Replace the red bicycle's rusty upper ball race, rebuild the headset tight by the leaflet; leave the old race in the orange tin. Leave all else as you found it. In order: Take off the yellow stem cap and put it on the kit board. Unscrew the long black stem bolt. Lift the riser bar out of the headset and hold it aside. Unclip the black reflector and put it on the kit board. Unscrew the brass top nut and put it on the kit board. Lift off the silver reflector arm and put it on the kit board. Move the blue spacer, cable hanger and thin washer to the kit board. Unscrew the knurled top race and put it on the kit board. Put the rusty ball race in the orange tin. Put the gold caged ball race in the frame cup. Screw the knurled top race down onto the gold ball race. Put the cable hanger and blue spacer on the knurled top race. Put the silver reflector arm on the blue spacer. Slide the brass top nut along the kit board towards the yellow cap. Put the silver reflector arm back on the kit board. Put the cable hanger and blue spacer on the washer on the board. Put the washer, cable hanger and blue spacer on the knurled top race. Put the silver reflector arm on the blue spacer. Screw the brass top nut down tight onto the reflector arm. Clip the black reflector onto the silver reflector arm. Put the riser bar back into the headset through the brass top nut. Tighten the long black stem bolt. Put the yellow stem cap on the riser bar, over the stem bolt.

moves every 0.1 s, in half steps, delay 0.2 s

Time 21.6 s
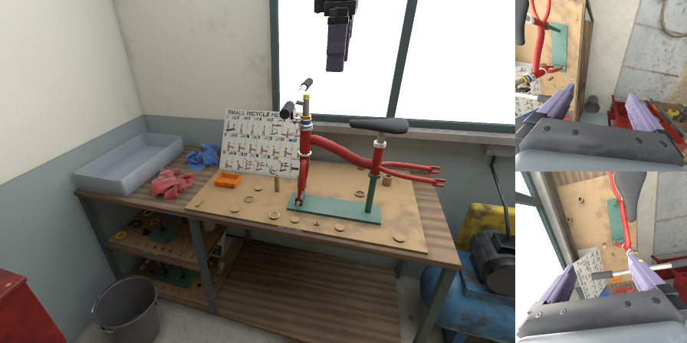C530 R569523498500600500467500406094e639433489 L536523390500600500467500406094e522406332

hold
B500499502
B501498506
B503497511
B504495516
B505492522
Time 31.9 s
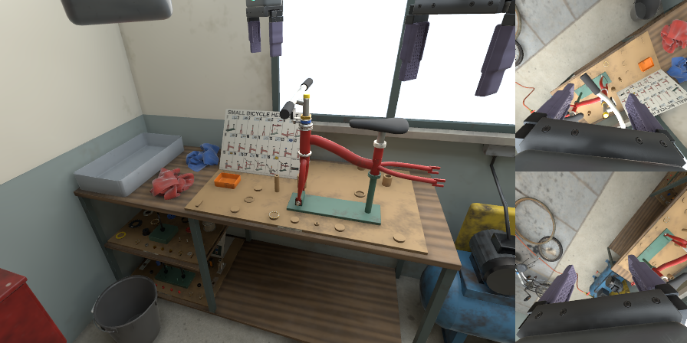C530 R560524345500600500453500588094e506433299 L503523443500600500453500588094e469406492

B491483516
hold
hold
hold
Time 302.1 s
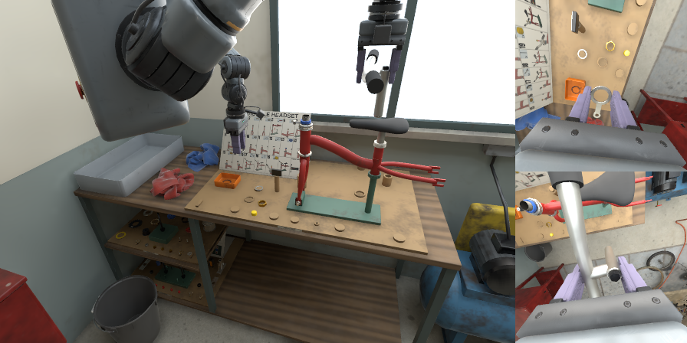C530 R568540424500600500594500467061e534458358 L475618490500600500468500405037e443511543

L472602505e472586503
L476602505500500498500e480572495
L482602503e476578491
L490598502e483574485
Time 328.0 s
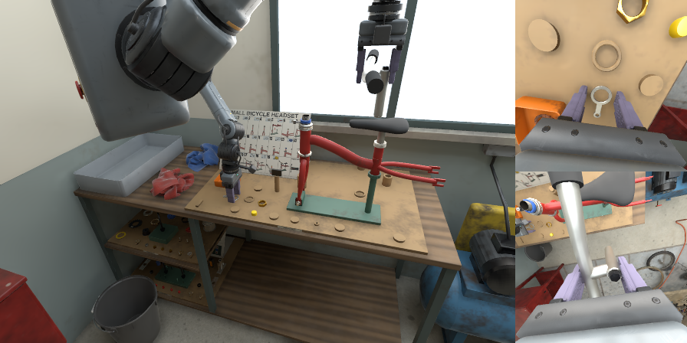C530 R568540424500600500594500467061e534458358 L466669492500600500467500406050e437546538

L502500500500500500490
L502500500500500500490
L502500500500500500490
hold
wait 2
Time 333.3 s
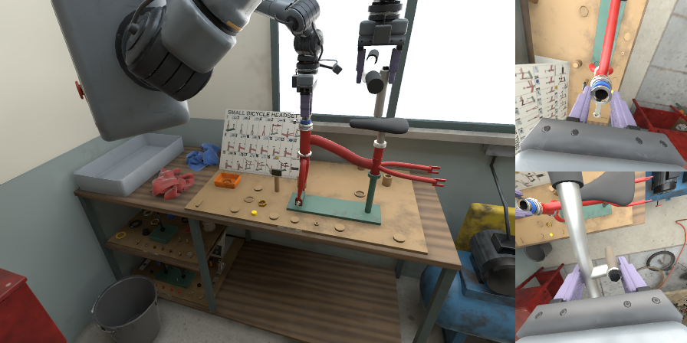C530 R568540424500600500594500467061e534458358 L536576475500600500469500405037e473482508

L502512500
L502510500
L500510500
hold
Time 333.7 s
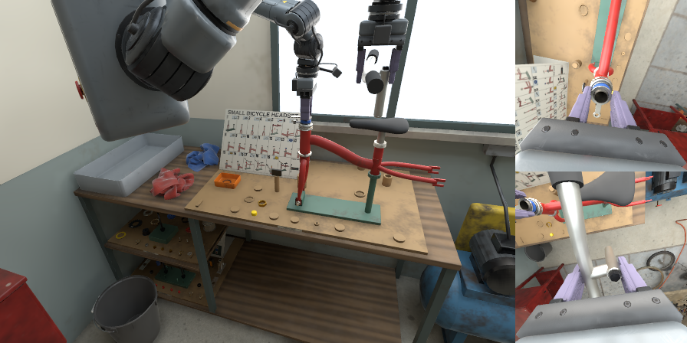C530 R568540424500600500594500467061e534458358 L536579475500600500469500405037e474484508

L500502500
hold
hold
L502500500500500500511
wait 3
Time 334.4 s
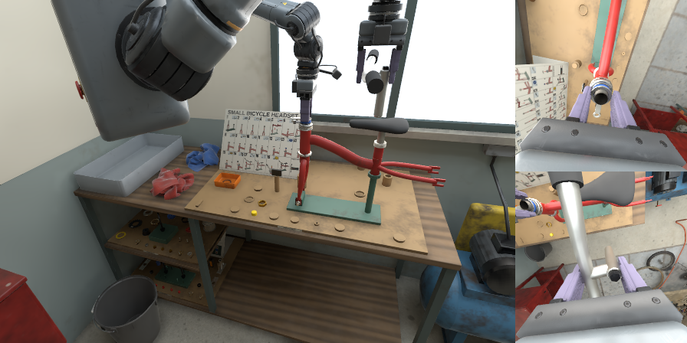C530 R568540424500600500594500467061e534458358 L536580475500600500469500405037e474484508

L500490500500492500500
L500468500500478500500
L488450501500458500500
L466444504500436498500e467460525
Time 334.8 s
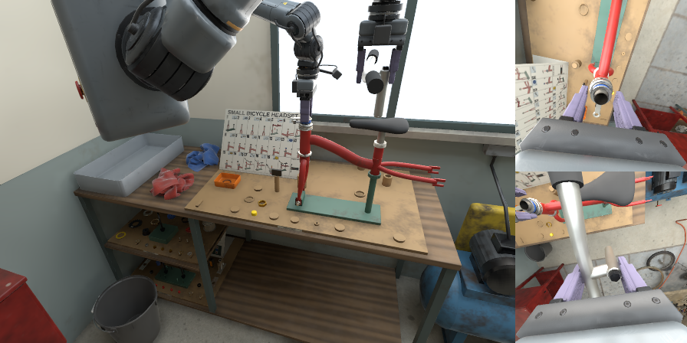C530 R568540424500600500594500467061e534458358 L536578475500600500473500404048e473483508

L438454507500424500500e452456540
L413476510500422500500e444464550
L399498510500422500500e441486559
L395508509500420502500e443504564
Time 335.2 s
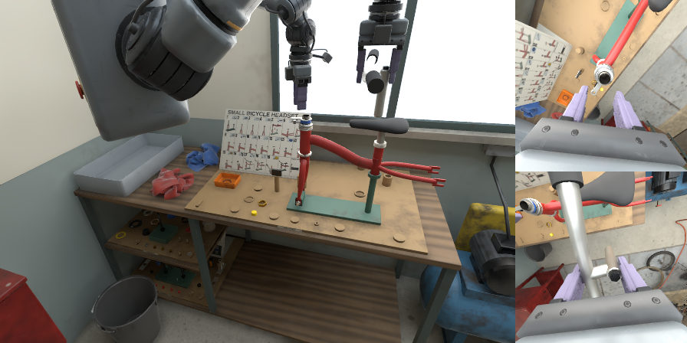C530 R568540424500600500594500467061e534458358 L526568476500600500522500402048e464475516

L403524510498416502500e450502550
L418546508498410500500e464514540
L438570505500408502500e488542534
L462590500500412502500e511564523
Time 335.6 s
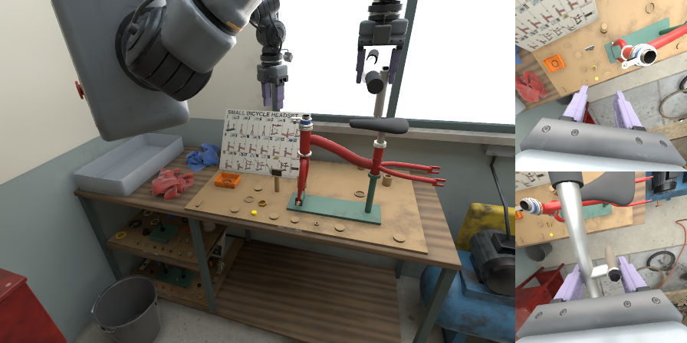C530 R568540424500600500594500467061e534458358 L504571479501600500575499433048e453476528

L482600499500418500500e521572513
L492604500500422500500e526574505
L496604500500424500500
L498604498500426500500
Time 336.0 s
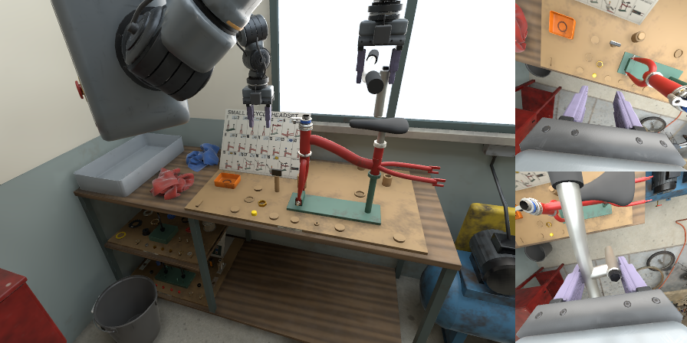C530 R568540424500600500594500467061e534458358 L497591479500600500600500492048e457492531

L498604500500426500500
L498604500500426498500
L498604498500426498500e508582492
L498604498500426500500e507580488
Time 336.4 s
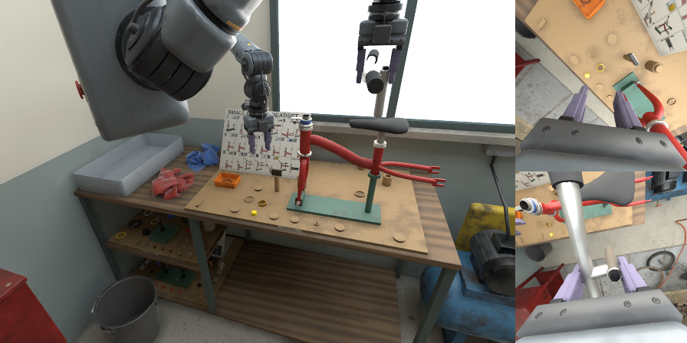C530 R568540424500600500594499467061e534458358 L496615479500600500588500548048e460511531

L498604500500430500500e501582488
L498604500500438498500e497580486
L496602500500452498500
L498598500500474500500
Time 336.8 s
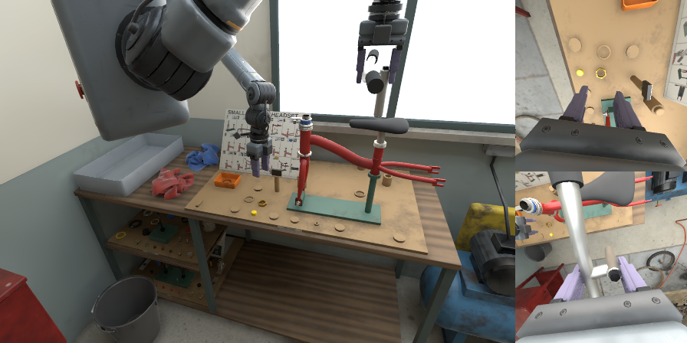C530 R568540424500600500594500467061e534458358 L495638479499600500550500586048e461528528

L502586500500490500500
L502564500
L502538500
L502516502
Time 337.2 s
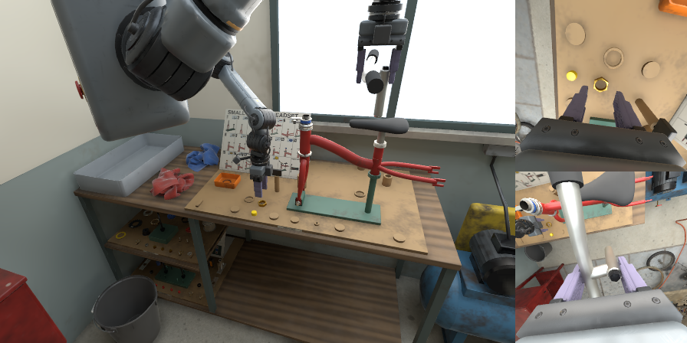C530 R568540424500600500594499467061e534458358 L495658479499600500534500594048e460542523

L502504500
L500500500
hold
hold
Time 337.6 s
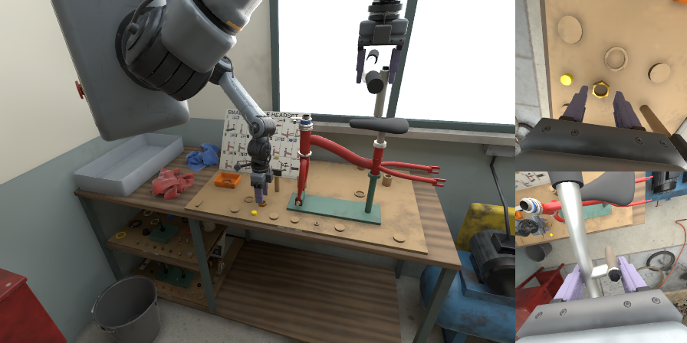C530 R568540424500600500594500467061e534458358 L495662479500600500534500594048e460543523

hold
hold
L502512500500496500500e504502494
L502522500500494500500
L502522498500494500500
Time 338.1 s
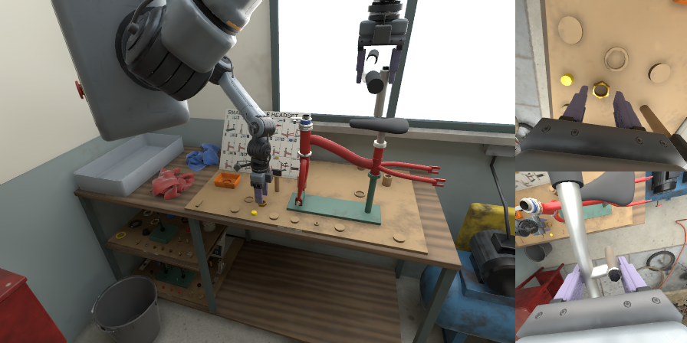C530 R568540424500600500594500467061e534458358 L495663479500600500533500594048e461543522

L502518500
L502514500
L502512500
L502508500
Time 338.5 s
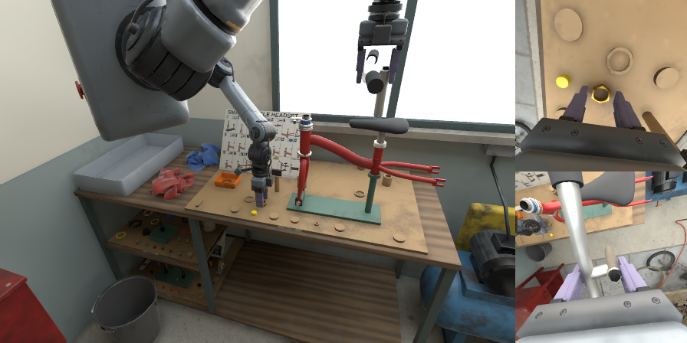C530 R568540424500600500594500467061e534458358 L495667479500600500531500595048e461546520

hold
hold
L500498500500500498460
L500498500500500500460
L500500500500500500460
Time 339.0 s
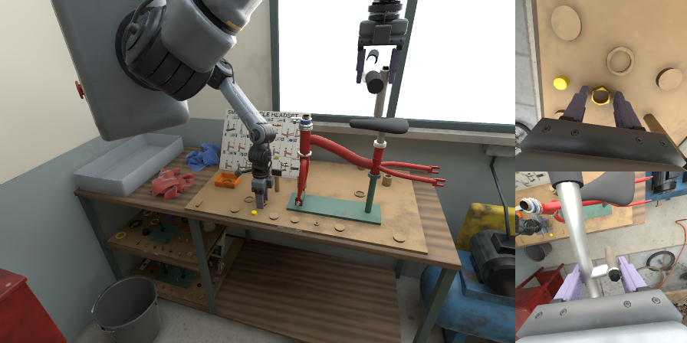C530 R568540424500600500594500467061e534458358 L495668479500600500531500595048e460547520

hold
hold
L500500500500500500462
hold
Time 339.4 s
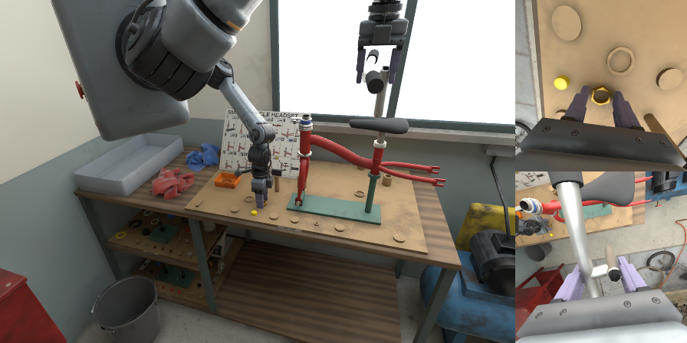C530 R568540424500600500594500467061e534458358 L495668479500600500531500595032e460547520

hold
hold
L502500500
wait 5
L502476500500496500500
L502450500500492500500
L502424504500488500500e497456528
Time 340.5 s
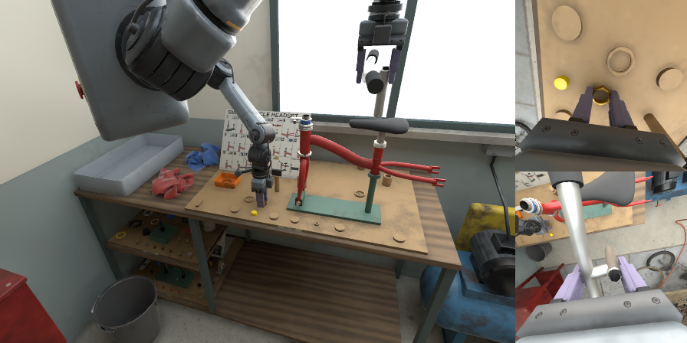C530 R568540424500600500594500467061e534458358 L495668478500600500530500595031e460546521

L502408502500484500500e499446530
L504398500500482500500e497442530
L502396500500484502500e495446526
L504394500500484502500e495442524
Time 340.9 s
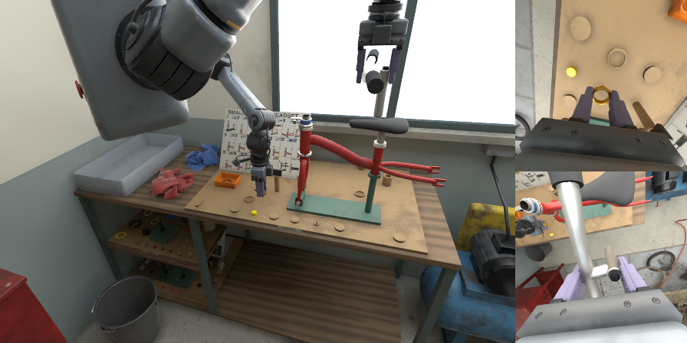C530 R568541424500600500594500467061e534458358 L496650479501600500520500598031e459535528

L504396502500482502500e495444520
L502394502500482502500e493444518
L502394502500482500500e493438516
L504396500500484500500e498426510
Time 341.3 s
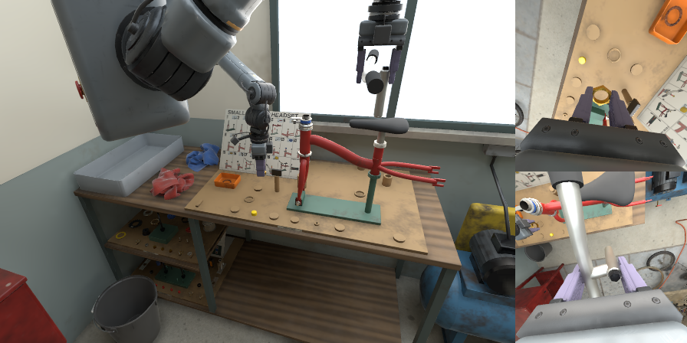C530 R568540424500600500594500467061e534458358 L496626479500600500507500600031e458522533

L504394500500484502500e500410504
L504394500500482502500e498398498
L504396502500482502500e490394496
L504396502500482502500e484400491
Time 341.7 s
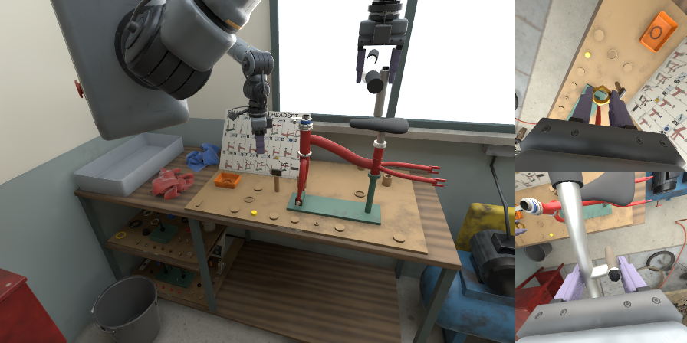C530 R568540424500600500594499467061e534458358 L497603479501600500494500600031e457503534

L508394500500482500500e481404487
L524400497500480500500e485414481
L542410496500480500500e499436472
L568434493500478502500e522462463
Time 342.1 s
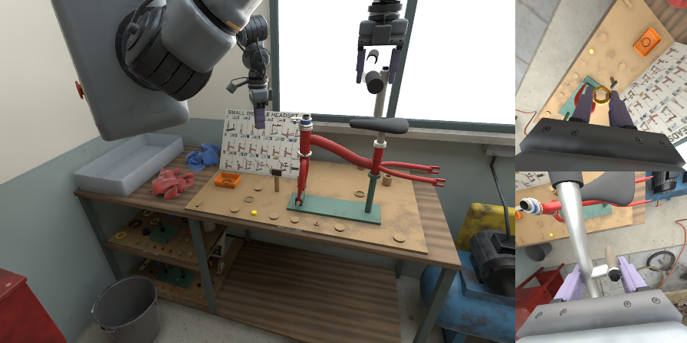C530 R568540424500600500594500467061e534458358 L498580479501600500480500598031e453483531

L590458492500478500500e542482454
L603482491500480500500e554498446
L605498489500482500500e559508441
L601508490500484498500e559516439
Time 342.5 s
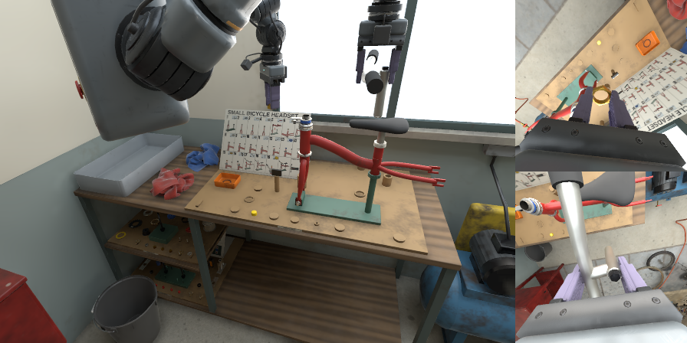C530 R568540424500600500594499467061e534458358 L514567478500600500464500593031e461477521

L592516492500486498500e553520442
L558530495500492498500
L526538497
L506528502
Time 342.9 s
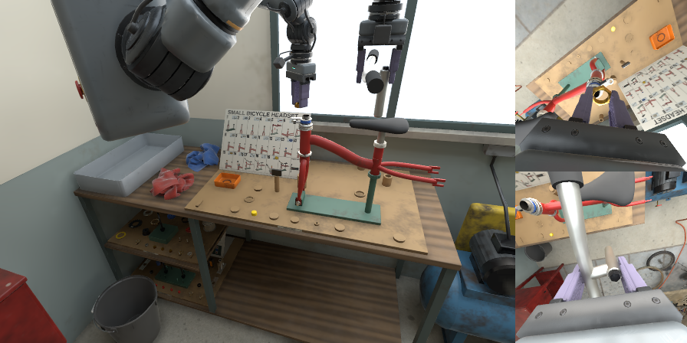C530 R568540424501600500594499467061e534458358 L534569475499600500454500589031e472482509

hold
hold
hold
hold
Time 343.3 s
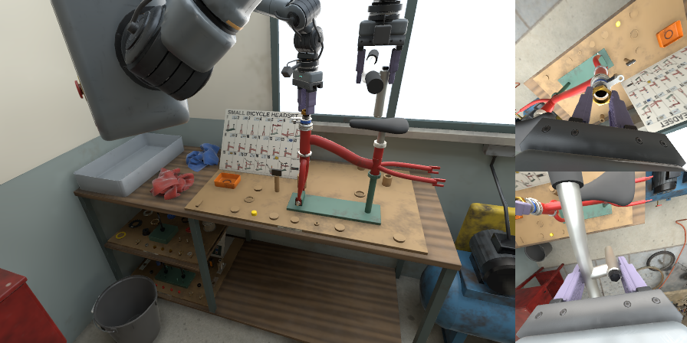C530 R568540424500600500594500467061e534458358 L536574476500600500454500589031e473484509

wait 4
L500502500
L500506498
L500508498
L502510500
L502510500
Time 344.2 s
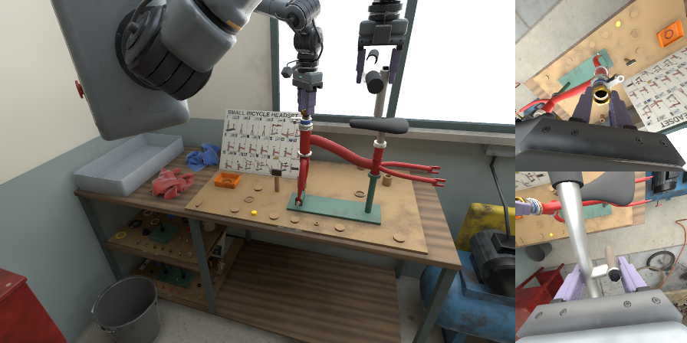C530 R568540424500600500594500467061e534458358 L536575475500600500454500589031e473484509

L500510500
L500506500
hold
hold
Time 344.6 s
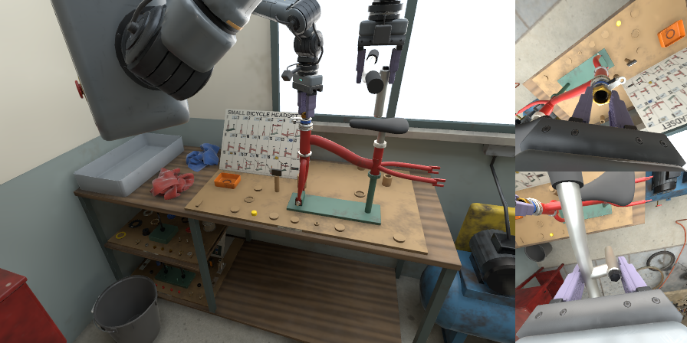C530 R568540424500600500594500467061e534458358 L536577475500600500454500589031e474486509

L500502500500514500500
L500502500500534500500
L500502500500564500500e498482490
L500502500500590500500
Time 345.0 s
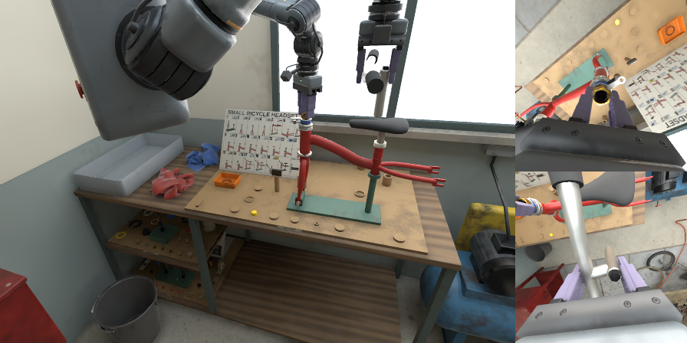C530 R568540424500600500594500467061e534458358 L536577475500600500465500594031e474485509

L500502500500602500500
L500502500500604500500e499474482
L500502500500604500500
L500502500500602500500
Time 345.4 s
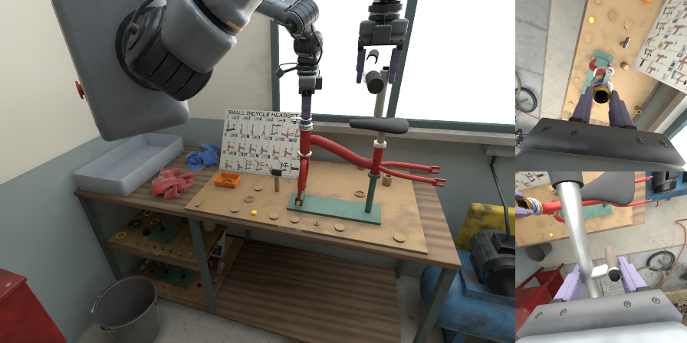C530 R568540424500600500594500467061e534458358 L536577475500600500536500593031e473479506

L502502500500602500500e499472478
L502502500500604500500
L502502502500604500500
L502502502500602500500e498490490
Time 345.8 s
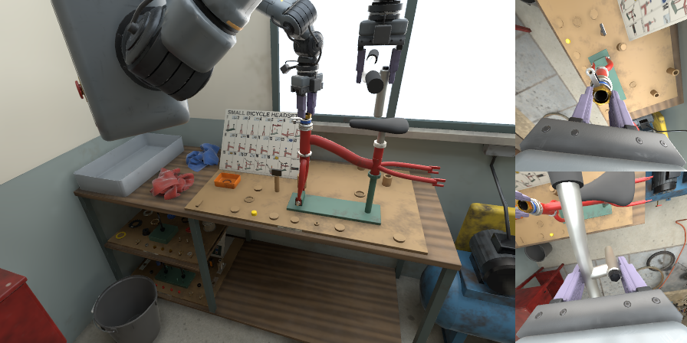C530 R568540424500600500594499467061e534458358 L536577475500600500591500540031e472473502

L502502502500602500500e500500498
L502502502500602500500e502506502
L502502502500604500500e502502500
L502502502500604500500e500500500
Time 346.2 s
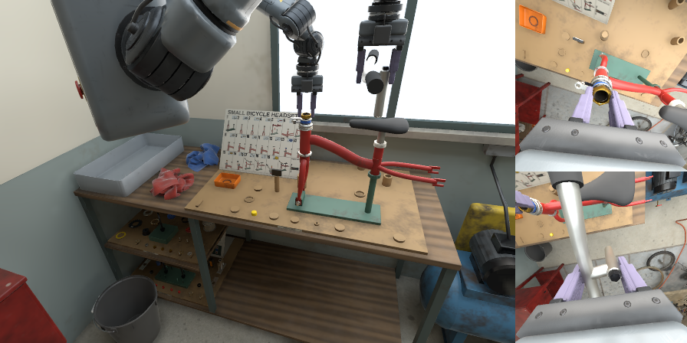C530 R568540424500600500594500467061e534458358 L536577475500600500593500464031e472472500

L502502502500602500500e502504500
L502502502500602500500e500504502
L502502500500602500500e500502500
L502502500500604500500e500500500
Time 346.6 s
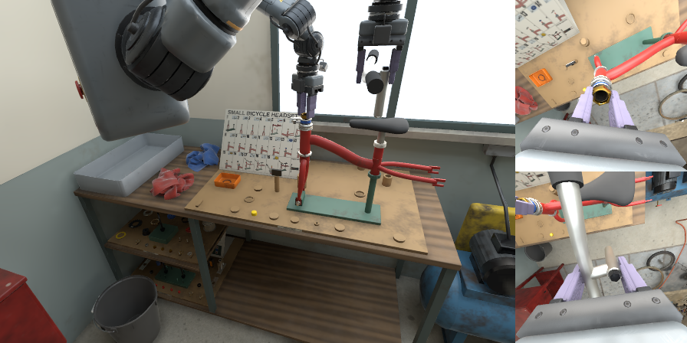C530 R568540424500600500594500467061e534458358 L536577475500600500541500409031e472472500

L502502500500604500500e500500500
L502502500500602500500e500500500
L502502500500602500500e500500500
L502504500500604500500e500500500
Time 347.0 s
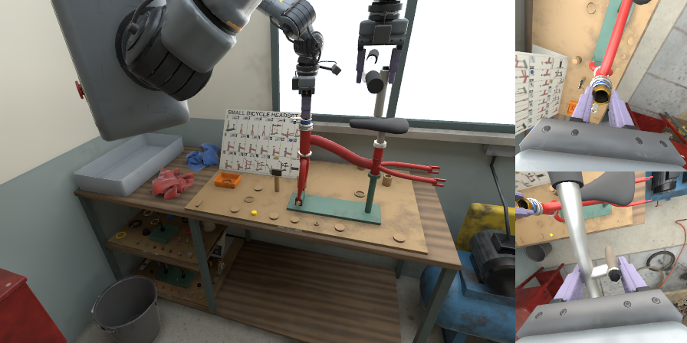C530 R568540424500600500594500467061e534458358 L536577475500600500465500406031e472472500

L502504500500604500500e500502502
L502504500500602500500e502506504
L502504500500602500500e500502500
L502504500500596500512e500500498
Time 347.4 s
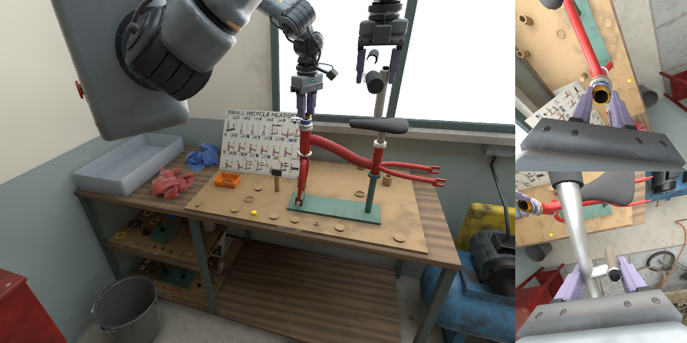C530 R568540424500600500594500467061e534458358 L536577475500600500409500459031e472472500

L502504500500560500500
hold
L502504500500502500500
hold
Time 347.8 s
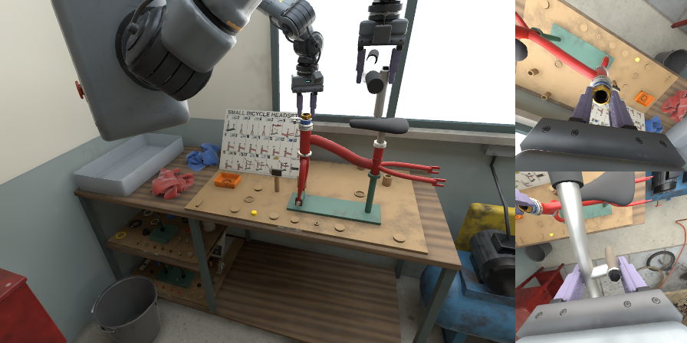C530 R568540424500600500594500467061e534458358 L536577475500600500400500504038e472471499

hold
L500498500500492500500
L500498500500456500500
L500500500500416500500
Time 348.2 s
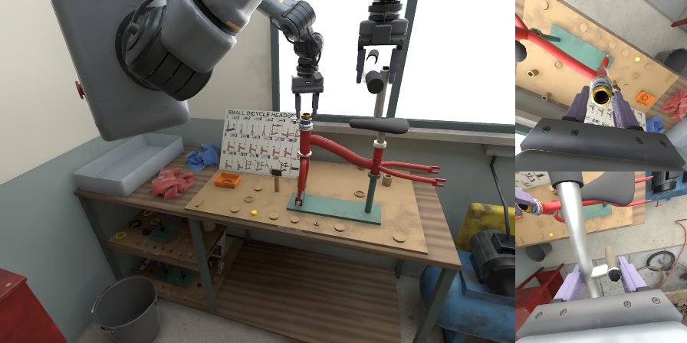C530 R568540424500600500594500467061e534458358 L536578475500600500400500502043e472472500

L502500500500398500500
L502500500500394500500
L500500500500394500500
L500500500500394500500
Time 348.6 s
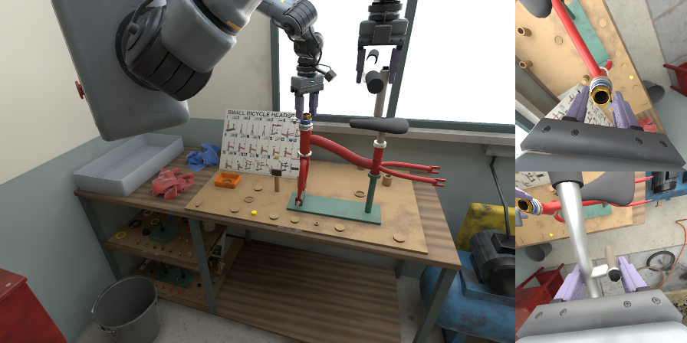C530 R568540424500600500594500467061e534458358 L536578475500600500423500436043e473477504

L500500500500394500500
L502500500500394500500
L502500500500394500500
L500500500502394500500e502510504
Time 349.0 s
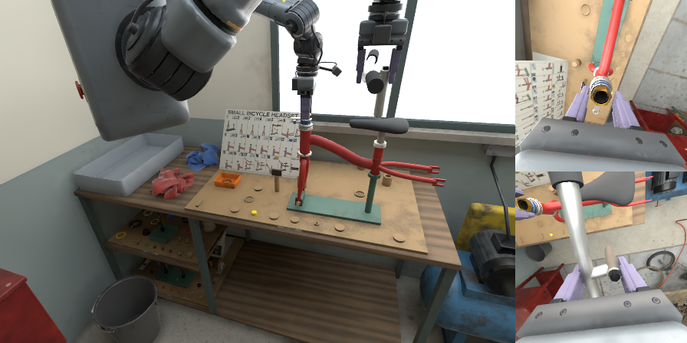C530 R568540424500600500594500467061e534458358 L536578475500600500493500400043e473484508

L500500500502396500500e502502498
L500498500500394500500e500494496
L500500500500394500500
L502500500500394500500e500500500
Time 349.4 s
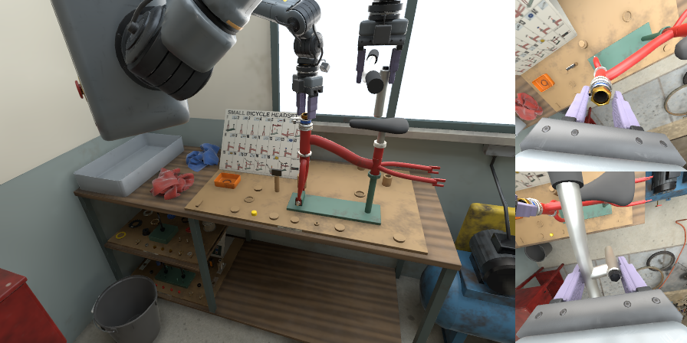C530 R568540424500600500594500467061e534458358 L536578475500600500567500426043e474486509

L502502500500394500500e500496498
L500498500500394500500e500496498
L500500500500394500500e498496500
L500500500500394500500e500500500
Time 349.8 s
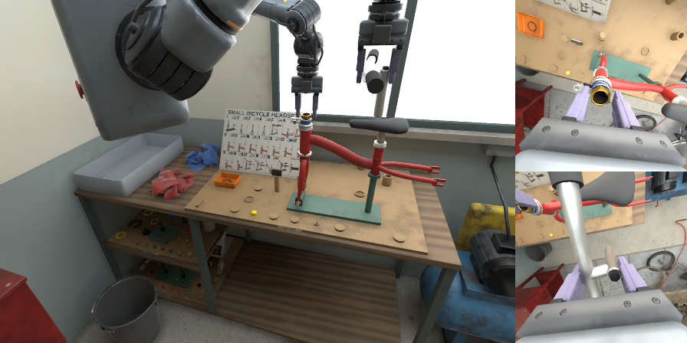C530 R568540424500600500594499467061e534458358 L536578475500600500600500497043e474486509

L500500500500394500500e500500500
L502500500500394500500e500504502
L502500500500396500500e500498498
L500500500500396500500e500502502
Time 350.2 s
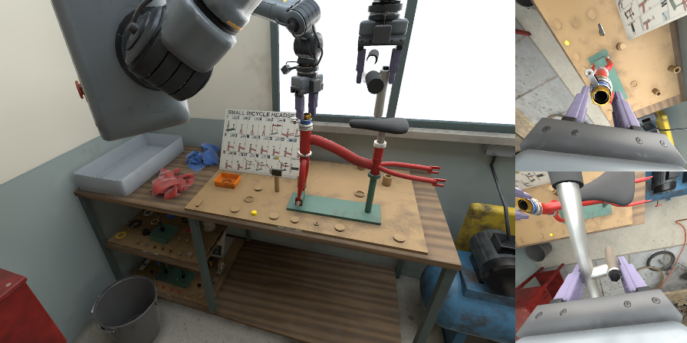C530 R568540424500600500594500467061e534458358 L536578475500600500571500570043e474486509

L500498500500394500500e500500500
L500500500500394500500e500506504
L500500500500394500500
L502500500500400500500
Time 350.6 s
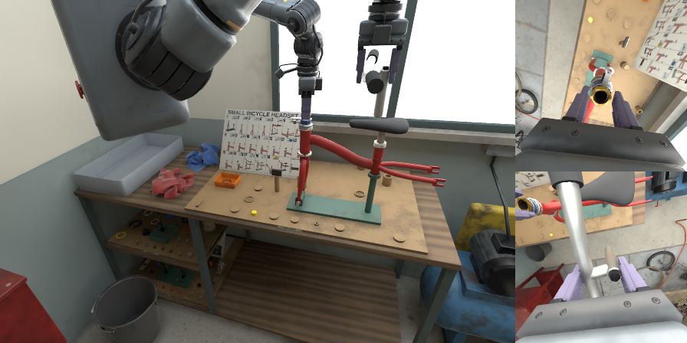C530 R568540424500600500594500467061e534458358 L536578475500600500499500600043e474486509

L502500502500438500500e500510504
L500500500
hold
L500500500500500500460
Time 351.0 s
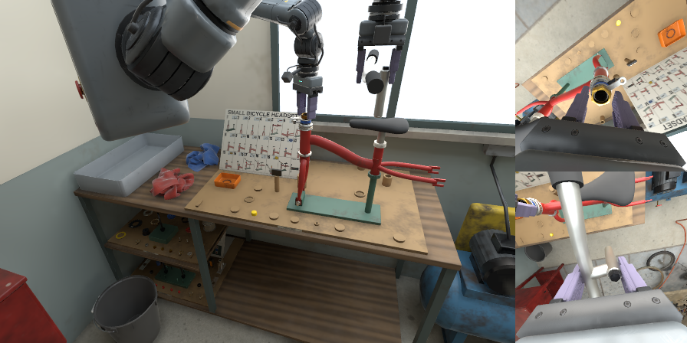C530 R568540424500600500594500467061e534458358 L536578475500600500453500588043e474489510

L502500500500500500460
L502500500500500500460
hold
L500500500500500500468
hold
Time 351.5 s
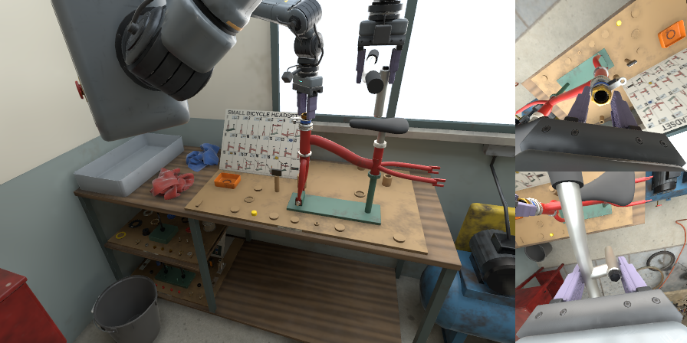C530 R568540424500600500594500467061e534458358 L536578475500600500453500588032e474489510

hold
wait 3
L500500500500516500500
L500500500500536500500
L500500500500564500500
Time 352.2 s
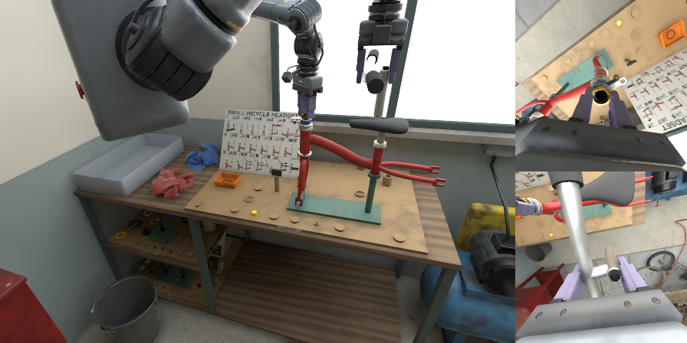C530 R568540424500600500594500467061e534458358 L536578475500600500457500590031e474489510

L500500500500590500500
L500500500500602500500e497470488
L500500500500602500500
L500500500500602500500
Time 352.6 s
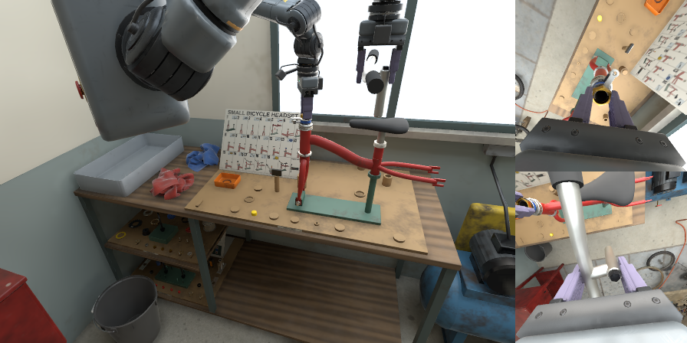C530 R568540424500600500594500467061e534458358 L536578475500600500517500598031e474485508

L500500502500604500500
L500500502500604500500e497472484
L500500502500602500500
L500500502500602500500
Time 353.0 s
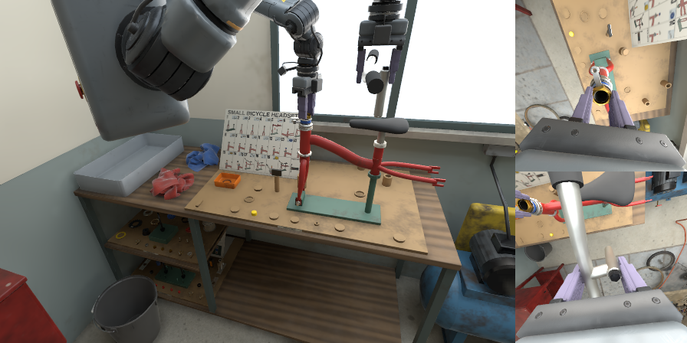C530 R568540424500600500594500467061e534458358 L536578475500600500582500558031e473479505

L500500502500604500500e497470476
L502500502500604500500
L502500502500602500500e499486486
L502500502500602500500e500498498
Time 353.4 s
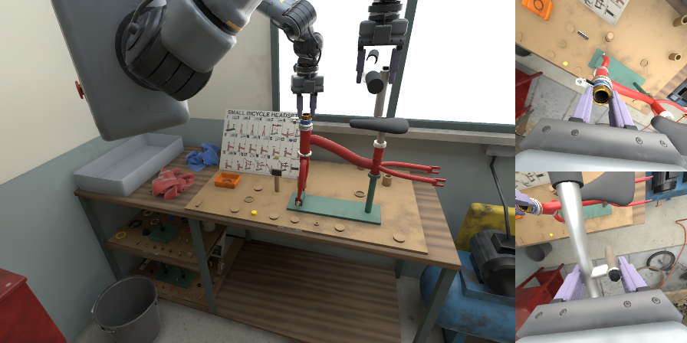C530 R568540424500600500594500467061e534458358 L536578475500600500599500483031e472473501

L502500502500604500500e500498498
L502500502500602500500e500500500
L502500502500602500500e500502502
L502500502500604500500e500498498
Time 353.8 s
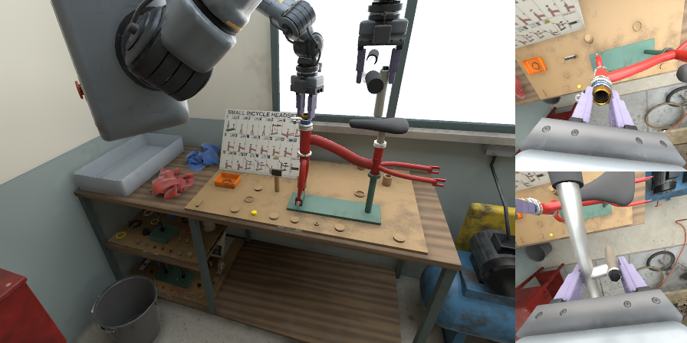C530 R568540424500600500594500467061e534458358 L536578475500600500558500419031e472472500

L502500502500604500500e500498498
L502500502500602500500e502502500
L504500500500602500500e502502500
L504500500500604500500e500502500
